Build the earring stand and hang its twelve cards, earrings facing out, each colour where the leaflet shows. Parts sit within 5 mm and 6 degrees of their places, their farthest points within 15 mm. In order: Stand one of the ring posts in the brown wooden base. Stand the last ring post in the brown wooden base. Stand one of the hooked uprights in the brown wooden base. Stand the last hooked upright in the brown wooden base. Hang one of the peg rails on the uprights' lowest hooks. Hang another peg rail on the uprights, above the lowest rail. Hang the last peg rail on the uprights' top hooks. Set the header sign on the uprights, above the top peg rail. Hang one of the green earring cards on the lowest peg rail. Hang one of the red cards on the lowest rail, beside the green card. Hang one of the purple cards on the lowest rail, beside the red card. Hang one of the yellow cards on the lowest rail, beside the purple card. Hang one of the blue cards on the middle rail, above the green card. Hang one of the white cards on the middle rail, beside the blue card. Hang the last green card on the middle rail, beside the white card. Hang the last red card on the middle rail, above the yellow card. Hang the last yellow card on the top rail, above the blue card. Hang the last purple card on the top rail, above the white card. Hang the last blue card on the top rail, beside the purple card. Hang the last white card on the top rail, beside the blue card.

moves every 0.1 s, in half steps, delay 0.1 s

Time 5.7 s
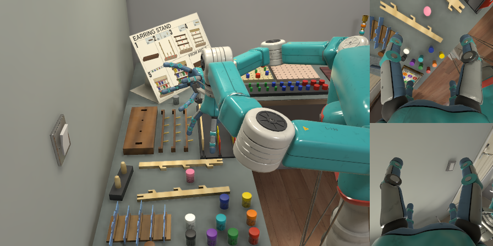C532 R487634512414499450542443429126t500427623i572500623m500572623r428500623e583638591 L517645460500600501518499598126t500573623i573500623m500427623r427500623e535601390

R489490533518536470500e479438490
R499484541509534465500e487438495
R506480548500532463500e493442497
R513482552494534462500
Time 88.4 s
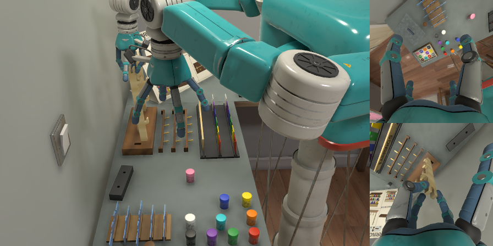C532 R455624523500600500400500506019t500485623i598500606m500518627r474500623e500581578 L491597410500600500471500596126t500573623i573500623m500427623r427500623e538559357

R494498501
hold
hold
hold
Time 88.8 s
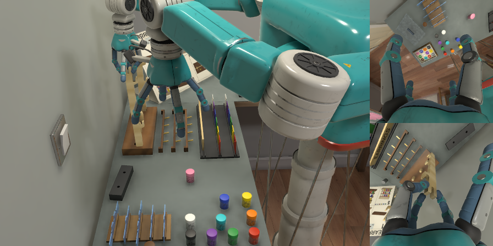C532 R452624523500600500400500502019t500485623i598500606m500518627r474500623e500581577 L491597410500600500471500596126t500573623i573500623m500427623r427500623e538559357

hold
R502496502
hold
hold
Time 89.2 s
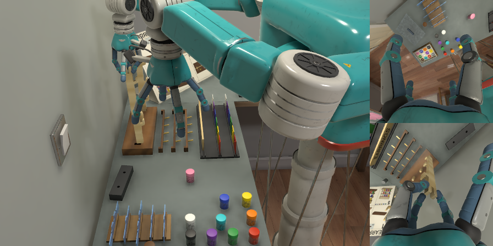C532 R453624523499600500400499502019t500485623i598500606m500518627r474500623e500581577 L491597410500600500471500596126t500573623i573500623m500427623r427500623e538559357

hold
R504496501501498504500
R504496501499498506500
R504496501500500508500
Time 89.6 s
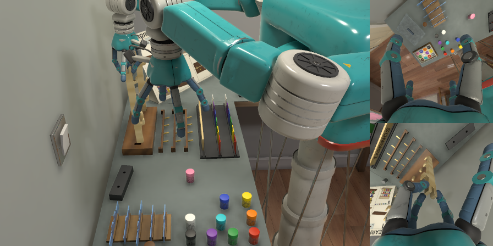C532 R453624523498600500400498501019t500485623i598500606m500518627r474500623e500581577 L491597410500600500471500596126t500573623i573500623m500427623r427500623e538559357

R504496499499500506500
R504496499
R502498500500500502500
R502498502
